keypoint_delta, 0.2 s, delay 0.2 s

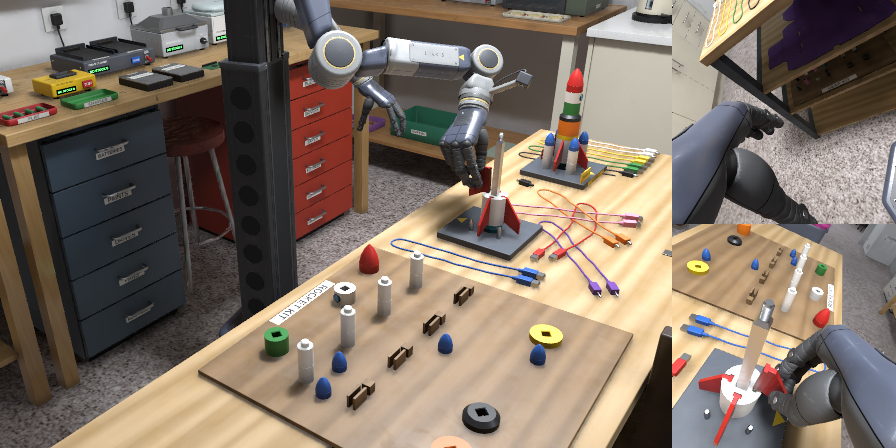R 266 519 1204, 20 95 -24, -65 -5 -76, 1, tips 15 37 124, 23 52 125, 6 53 125, -10 43 56, -22 41 51. L 117 632 1835, 0 100 0, -92 0 39, 96, tips 15 12 123, 21 -106 124, 4 -106 125, -13 -107 122, -28 -104 102. Base. Camera 1428, -1 45 89, 100 1 0

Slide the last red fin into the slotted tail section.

R499496500498500497504500504t502510497i500495498m500495497r500499500l501499501 L500500500500500500500500500 B500500500
